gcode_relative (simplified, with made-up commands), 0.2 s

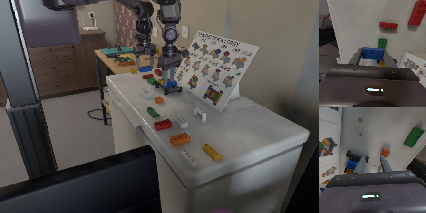R 486 -132 93, 0 2 -100, -91 -42 -1, 44. L 465 94 94, -1 0 -100, 100 0 -1, 62. Base. Camera 6 -997 475, 40 79 -46, 89 -45 0

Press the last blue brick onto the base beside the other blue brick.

T1 G91 G1 X-32.8 Y-48.9 Z0.4 A0.1 B-0.2 C14.8 S44.3
T2 G91 G1 X22.3 Y-54.7 Z-0.4 A0.2 B0.3 C-0.4 S51.6
